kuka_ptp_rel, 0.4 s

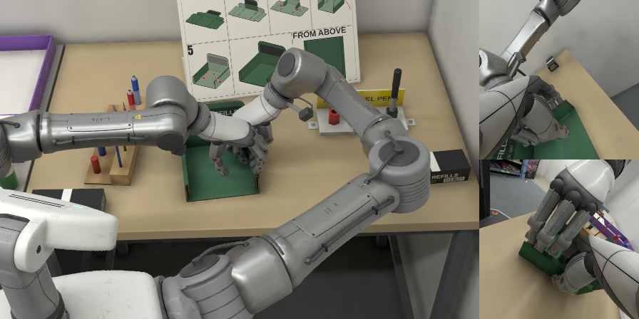R joints 55 86 -59 83 -49 76 97, 554 -414 23, 1 -2 -100, 9 100 -2, 5, tips 17 40 133, 25 61 134, 6 61 133, -11 61 130. L joints 102 4 -75 82 93 -44 2, 484 -371 64, 4 -11 -99, 12 99 -10, 46, tips 14 -20 134, 25 -84 135, 6 -81 135, -12 -82 132. Torso joints 561. Base. Camera -530 -152 1107, 70 -15 -70, -24 -97 -3

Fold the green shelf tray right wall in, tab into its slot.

R: PTP_REL {A1 0.04, A2 -0.06, A3 -0.01, A4 -0.12, A5 0.00, A6 0.08, A7 -0.02}
R: GRIP(0.0)
L: PTP_REL {A1 -0.18, A2 -0.13, A3 -0.11, A4 -0.15, A5 -0.09, A6 0.09, A7 -0.10}
L: GRIP(44.7)
L: SET_index({index_x 0.0, index_y 1.0, index_z -0.3})
